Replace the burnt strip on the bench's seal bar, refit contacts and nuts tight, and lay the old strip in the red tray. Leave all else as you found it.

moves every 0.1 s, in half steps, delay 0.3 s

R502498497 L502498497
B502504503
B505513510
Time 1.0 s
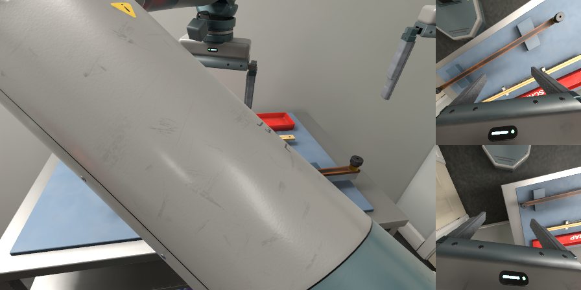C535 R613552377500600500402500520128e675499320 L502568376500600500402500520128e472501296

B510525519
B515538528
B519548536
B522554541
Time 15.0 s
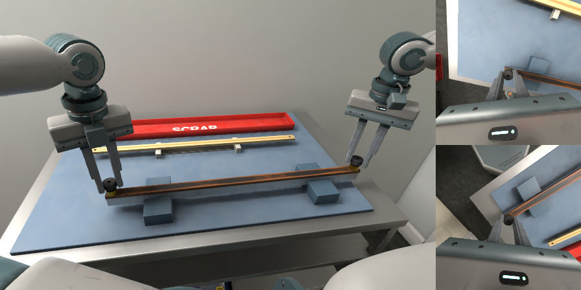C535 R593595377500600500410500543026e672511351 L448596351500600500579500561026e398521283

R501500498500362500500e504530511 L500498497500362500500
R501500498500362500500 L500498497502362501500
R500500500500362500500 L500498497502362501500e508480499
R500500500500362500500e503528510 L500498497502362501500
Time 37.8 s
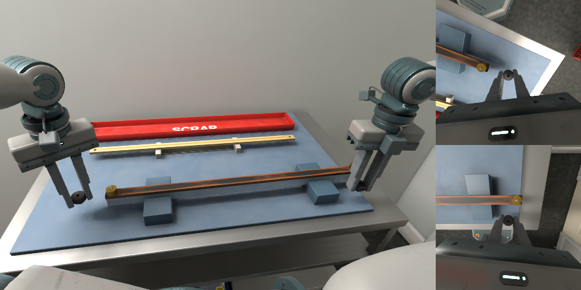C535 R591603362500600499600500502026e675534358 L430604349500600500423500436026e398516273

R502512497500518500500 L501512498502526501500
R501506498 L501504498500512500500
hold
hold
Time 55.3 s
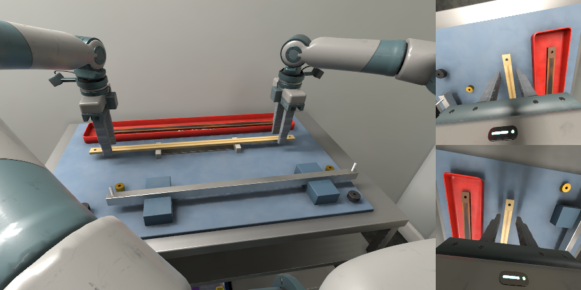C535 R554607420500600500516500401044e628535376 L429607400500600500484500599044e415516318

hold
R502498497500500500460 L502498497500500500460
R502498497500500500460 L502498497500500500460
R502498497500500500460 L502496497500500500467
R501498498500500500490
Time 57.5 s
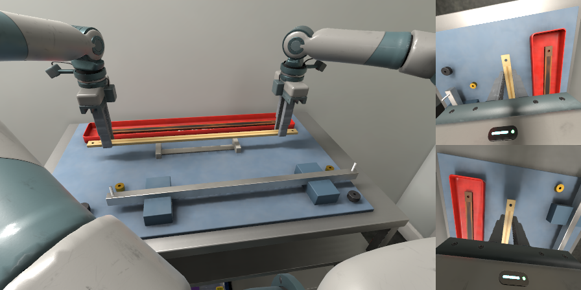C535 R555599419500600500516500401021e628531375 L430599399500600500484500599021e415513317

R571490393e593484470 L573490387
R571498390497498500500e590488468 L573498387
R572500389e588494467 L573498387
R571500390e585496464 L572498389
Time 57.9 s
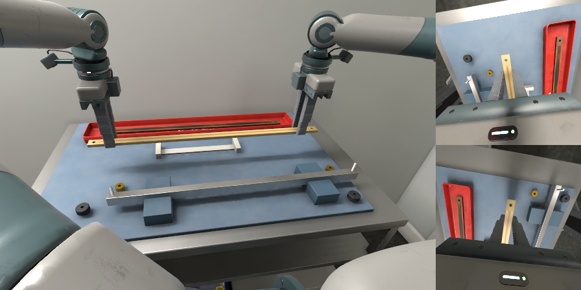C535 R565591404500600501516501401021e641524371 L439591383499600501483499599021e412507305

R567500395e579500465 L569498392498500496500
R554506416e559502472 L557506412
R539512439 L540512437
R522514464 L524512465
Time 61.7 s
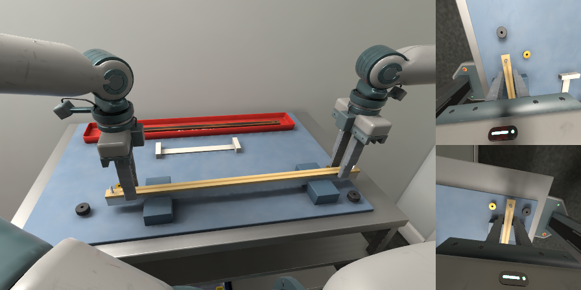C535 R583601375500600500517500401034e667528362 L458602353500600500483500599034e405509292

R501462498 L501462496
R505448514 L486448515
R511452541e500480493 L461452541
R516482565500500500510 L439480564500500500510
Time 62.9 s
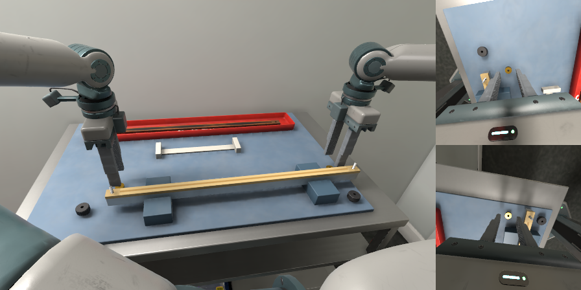C535 R586604390500600500517500401044e666531362 L445604367500600500483500599044e405512296

hold
hold
R501512498 L501512498
R501526498e496510505 L500526500
R501536498 L500536500e498518519
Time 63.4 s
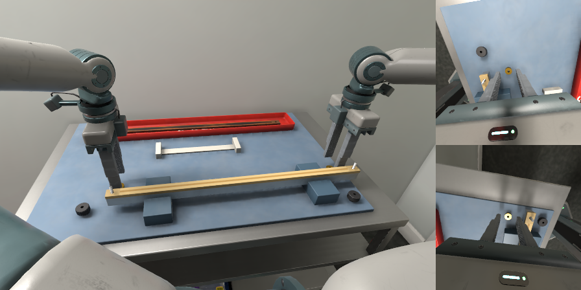C535 R586605389500600500517500401044e667532363 L445605367500600500483500598044e405512296

R501534498 L500534500
R502526497 L501524498
R501516498 L501512498
L501504498
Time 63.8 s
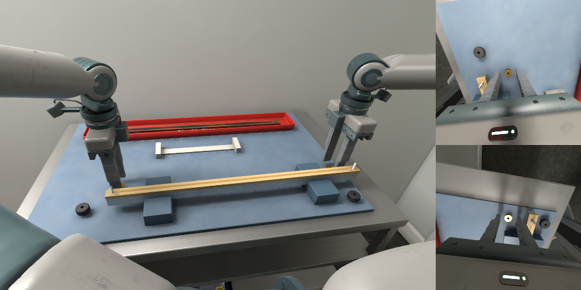C535 R586610390500600500517500401044e667533363 L445610368500600500483500599044e405514297

hold
hold
R501498498500500500460 L501498498500500500460
R504498498500500500460 L502498497499500502460
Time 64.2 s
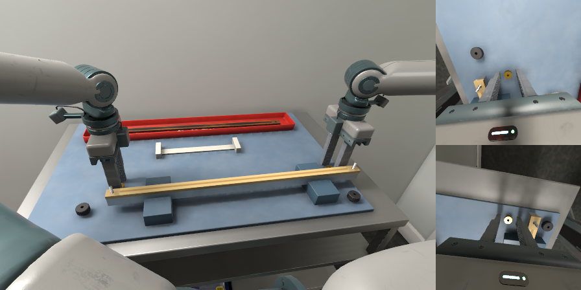C535 R586613389500600500517500401044e667535364 L445613368500600500483500599044e404515298

R504498498500500500464 L502498497499500502460
L502496497500500500479
R501498498
hold
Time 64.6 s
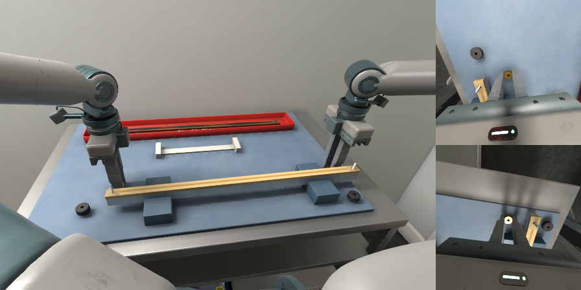C535 R586613390500600500517500401021e667535364 L445613368500600500483500599021e404515298

L501498498
hold
hold
hold
hold
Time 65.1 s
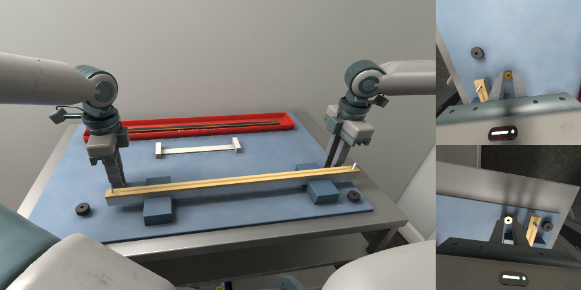C535 R586613390500600500517500401020e667535363 L445613368500600500483500599020e404515298

R501480498 L501478498
R501458498 L501456498
R501428498 L501428498
R504410495 L504408495
R507398488e503446482 L505396486
R511398476e507444478 L509396472
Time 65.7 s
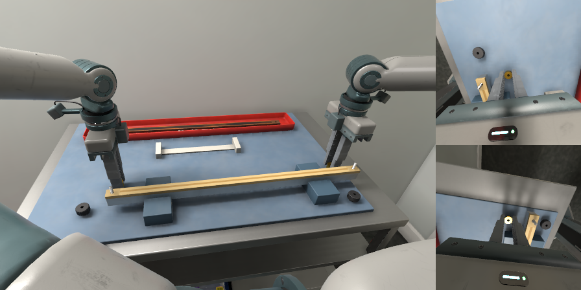C535 R586609390500600500517500401020e667534363 L445609368500600500483500598020e404514297

R520416457 L517416448
R525440441 L522442429
R526468439 L523468427
R522486451 L519486439
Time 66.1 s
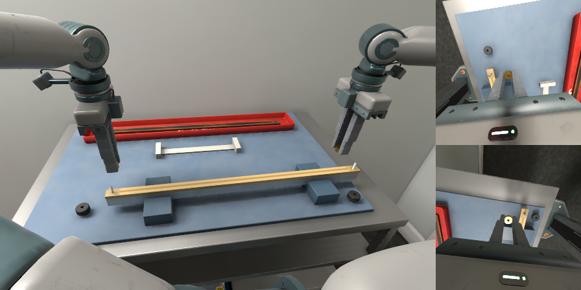C535 R587592387500600500517500401020e668525360 L445592365500600501483499599020e405509292

R514498468 L512496461
R508500483 L507500480
hold
R502498497 L504498495
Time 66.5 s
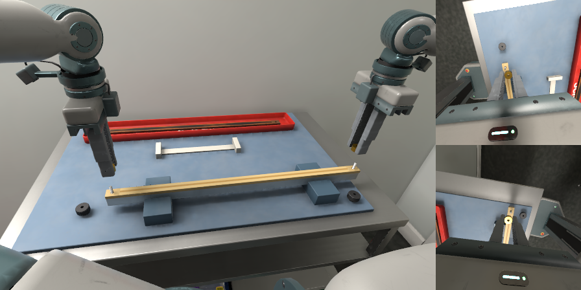C535 R591586378500600500517500401020e673521355 L449586353500600501483499599020e402509283

hold
hold
hold
hold
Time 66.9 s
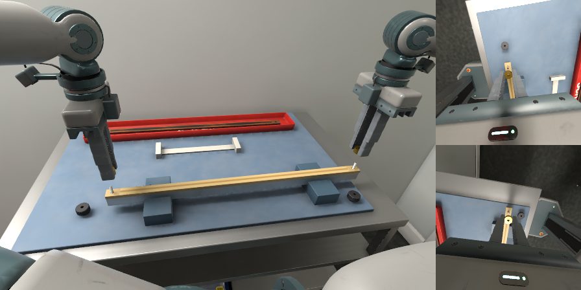C535 R592586377500600500517500401020e674521355 L449586352500600500483500598020e402509281

hold
L501498498
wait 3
L501498498
hold
hold
R508510499 L495510496
R513522500 L489522494
R513532500 L491532496
R508536499 L495534496
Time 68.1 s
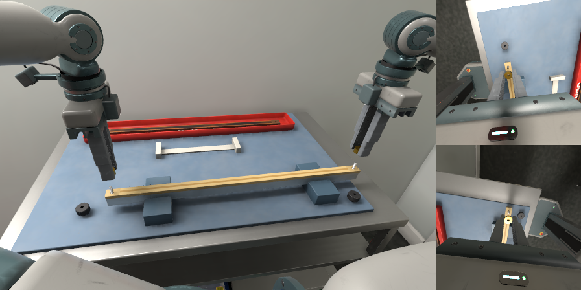C535 R592586377500600500517500401020e674521355 L449586352500600500483500599020e402509281

R504532498 L498530499
R502526497e499510504 L501524498
R501520498e500506503 L501520498e497510510
R501520498 L501520498e497512510
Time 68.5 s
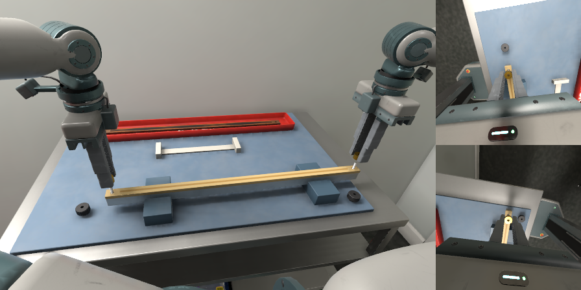C535 R593592377500600500517500401020e675524355 L447592352500600500483500599020e401512281

R501522498 L501522498e497512510
R501524498 L502522497
R501518498 L502516497
R502512497 L501510498
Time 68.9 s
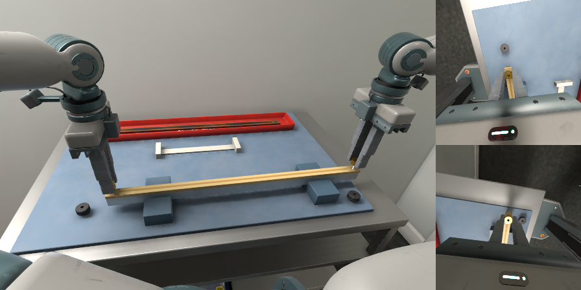C535 R593596377500600500517500401020e676526355 L447596352500600500483500599020e400514282

hold
L501500498
R501500498
hold
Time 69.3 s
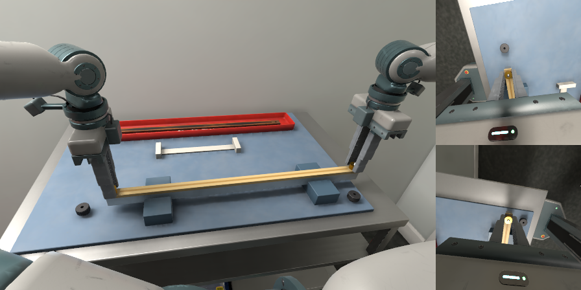C535 R593599377500600500517500401020e676528356 L447599352500600500483500599020e399515283

hold
R501500498500500500513 L501500498500500500513
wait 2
R501498498
R502486497502494501500 L501484496500494500500
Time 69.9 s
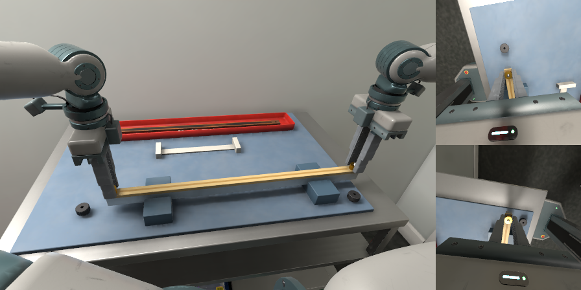C535 R593599377500600500517500401034e676528356 L447599352500600500483500599029e399515283

R501464496502486501500 L500464497500480500500
R499454484500470500500 L485456496500454500500
R495464466500446500500 L463466492502420501500
R492484448500428500514e497496500 L442482486500392500514
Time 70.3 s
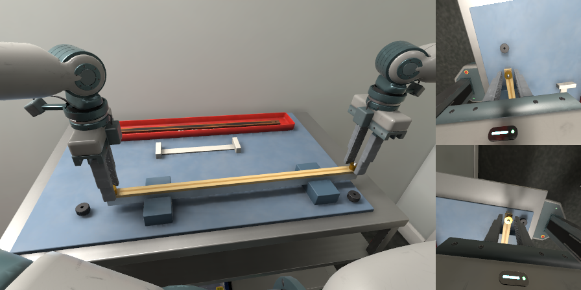C535 R593599377500600500518500402033e676528356 L447599352500600500482500598033e399515283

R489496439500418500500e499502502 L431496485500378500500e484524458
R489504442500414500500e496508505 L434504485500372500500e485526464
R492514448500414500500e496518509 L442514486499372502500e488522473
R495526464500414500500e496528512 L460526490499372502500
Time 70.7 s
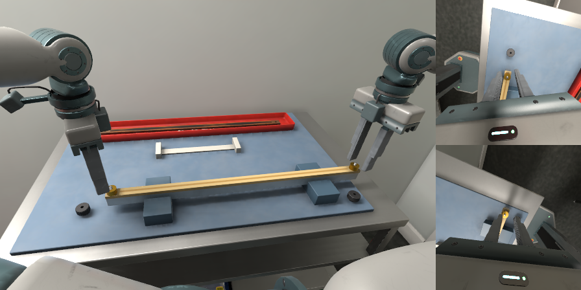C535 R593593372500600500544500410045e676526355 L442594351500600501444500583048e399515278

R500540480500414500500e498538513 L479538494499374502500
R502544491499424502500e497538510 L492542497500388500500
R502538497499440502500e502532507 L498534499500410500500
R501526498500460500500e502526507 L501524498500438500500
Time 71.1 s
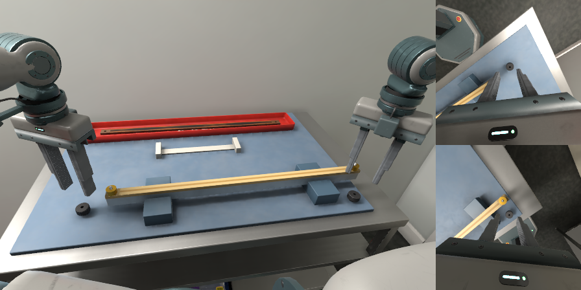C535 R591595363500600501583500445047e675528356 L431596349500600500402500520047e396519271

R501514498500476500500e499514504 L502512497500462500500
R501506498500488500500e498508503 L502506497500482500500
hold
L501498498500498500500
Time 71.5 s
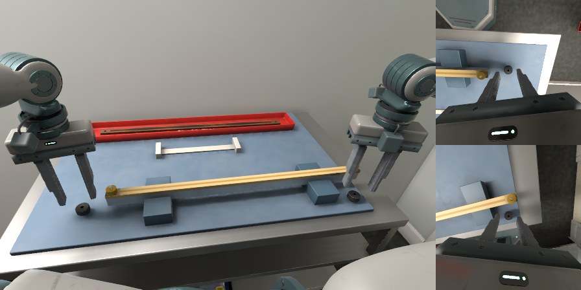C535 R591602362500600500598500481047e675534358 L430603349500600500408500462047e396519272

hold
hold
R502498497500518500500 L504498498
R502502497500536500500 L505500496
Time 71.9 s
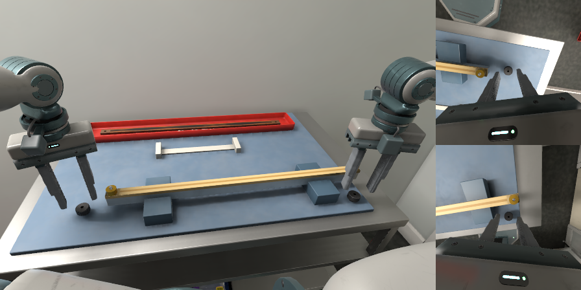C535 R590603362500600500599500487047e675534358 L430604349500600500411500454047e396519272

R504514495500546500500 L504512495
R505530496500544500500 L502526497
R504540498500530500500 L502538497
R501540498 L501538498
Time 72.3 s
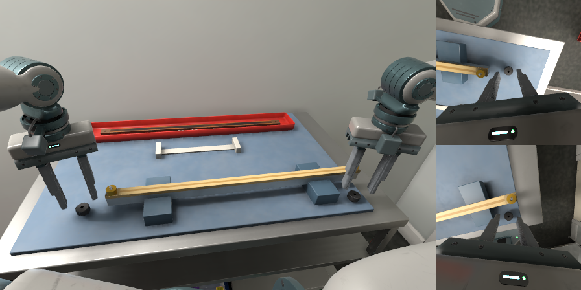C535 R590604362500600500597500474047e675534358 L430604349500600500411500454047e396519272

R501530498 L502528497
R501518498 L502516497
L501506498502500501500
R502500497502500501460 L501500498502500501460
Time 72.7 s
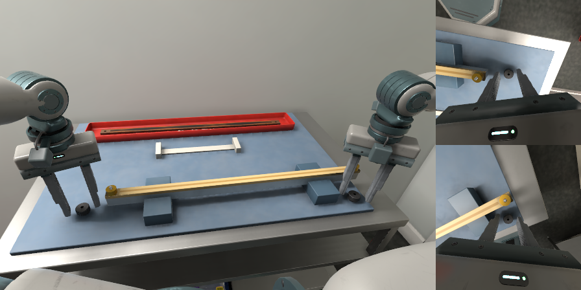C535 R591610362500600500591500458047e675537359 L430610348500600500411500454047e396521273

R501498498500500500460 L501498498500500500460
R501498498500500500473 L501496498500500500460
L501496498500500500490
L501498498500500500490
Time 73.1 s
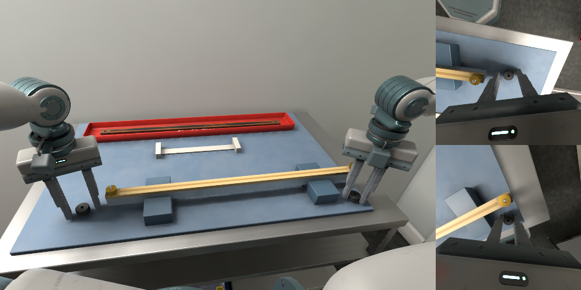C535 R591612362500600500591500458027e675539359 L430612348500600500411500454033e396522274

L502498497500500500490
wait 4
R503474500500482500500 L501472498500480500500
R503446500500462500500 L501444498500456500500
R503410500502438501500e501454488 L503408500502426501500
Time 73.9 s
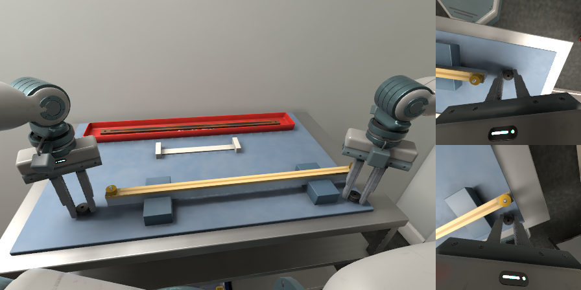C535 R591612362500600500591500458026e675539359 L430612348500600500411500454026e396522274

R503390500502418501500e501446486 L507388498500406500500
R506388512500402500500e498454489 L520388500500388500500
R511404526500392500500e498474493 L536402502500376500500
R513436545500388500500 L557432508499372502500
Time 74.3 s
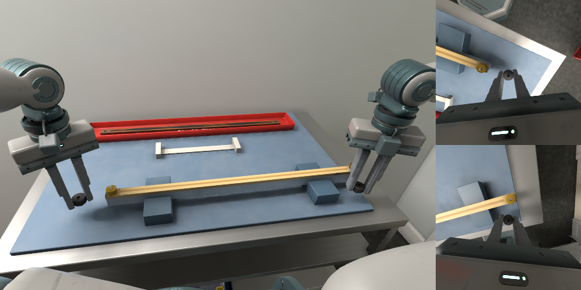C535 R591602362500600500598500482026e676535358 L430602348500600500428500430026e397518272

R519464557500392500500 L570460510500376500500
R519486555500408500500 L568484509500396500500
R516494545500430500500 L555494507501420498500
R508496529503456500500 L536498502501448498500
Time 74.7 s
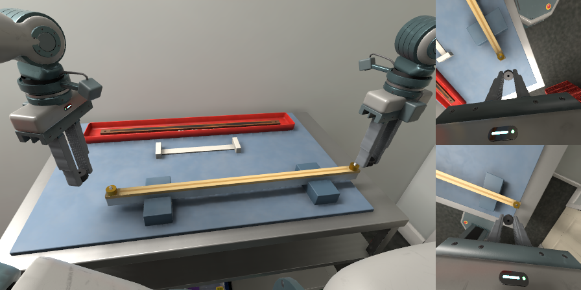C535 R592586368500600500589500545026e676529356 L437586349499600500494500400026e405501272

R505498514501476498500e499502502 L520498500501472498500
L508498499501488498500
R500498500500496500500
hold
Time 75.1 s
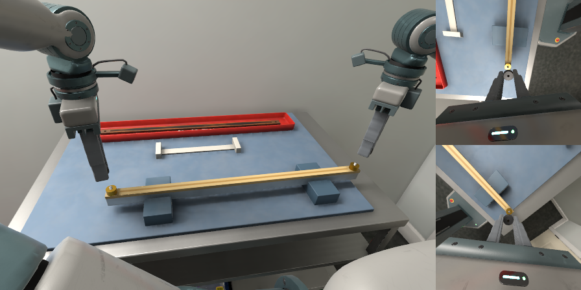C535 R595585376500600500565500576026e676533357 L446585351499600500539500408026e414489277

R501498498
hold
hold
hold
hold
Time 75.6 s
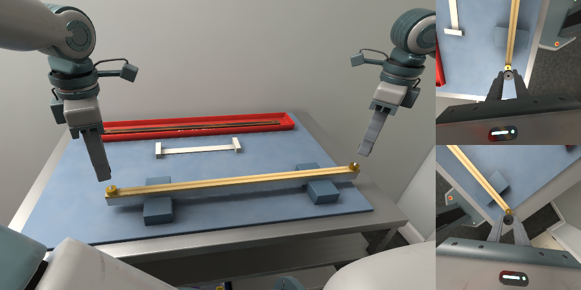C535 R595585376500600500562500578026e676533357 L447585351500600500542500409026e415488277

hold
R496512502 L504510501
R492524504 L508522503
R492534504 L508534503
R496534502 L504536501
R501530498 L502530497
R502522497 L502522497
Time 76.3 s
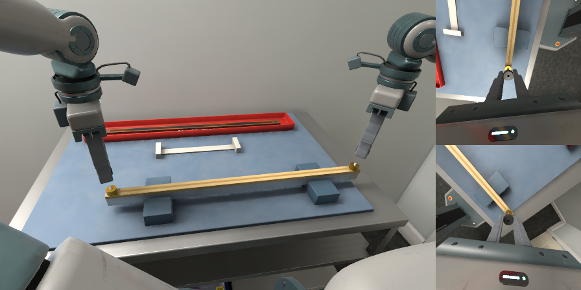C535 R594588376500600500562500578026e675534358 L447588351500600500542500409026e415488279

R502518497 L501516498
R501514498 L501512498
L501508498
hold
